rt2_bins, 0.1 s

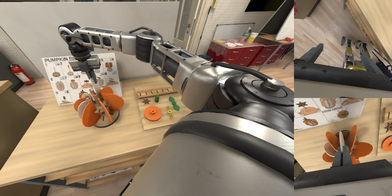R 581 -190 211, 0 0 -100, -57 -82 0, 3. L 280 250 302, 0 0 -100, 0 -100 0, 110. Base. Head -48 45. Camera 94 -60 508, 47 -52 -71, -74 -67 0

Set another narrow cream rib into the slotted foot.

0 128 128 120 128 128 128 255 128 128 128 128 128 128 0 128 128 128 128 128
